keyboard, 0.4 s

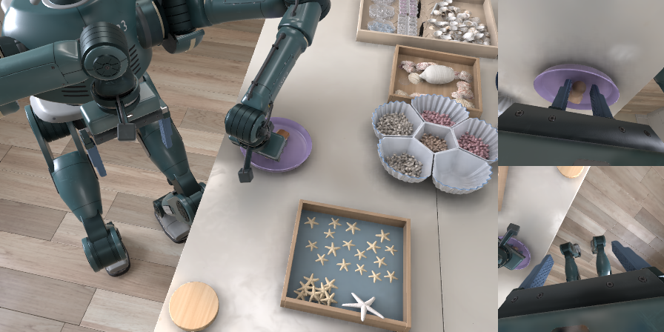R -195 577 510, 0 100 0, -84 0 -54, 110. L 42 772 687, 23 87 43, -88 0 47, 36. Camera 797, 0 77 64, 100 0 0

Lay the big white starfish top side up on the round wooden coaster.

R> a75 s33 L> d4 r62 s32 k5 x4
